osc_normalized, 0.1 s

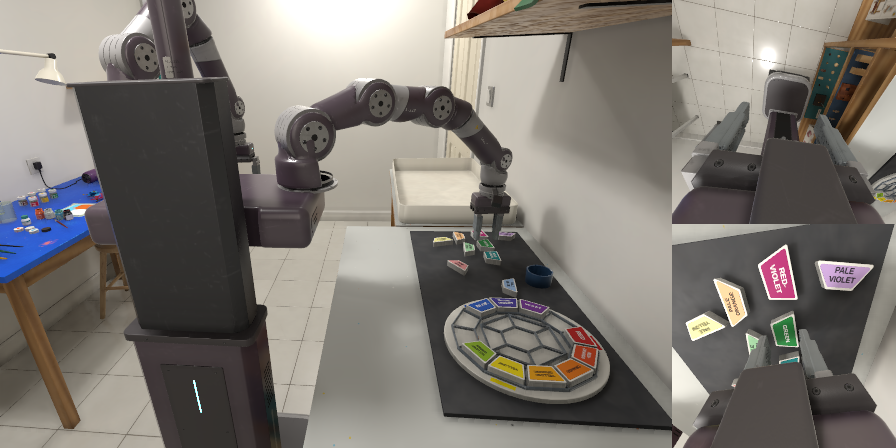R 335 -652 874, 0 1 -100, 8 -100 -1, 43. L 343 71 1023, 0 0 -100, 0 -100 0, 94. Base. Camera -718 -346 1342, 92 12 -38, 11 -99 -4

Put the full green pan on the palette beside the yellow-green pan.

[0.002, -0.002, -0.047, 0.001, 0.001, -0.007, 0.09, 0.000, 0.000, 0.000, 0.000, 0.000, 0.000, -1.00, 0.000, 0.000, 0.000]
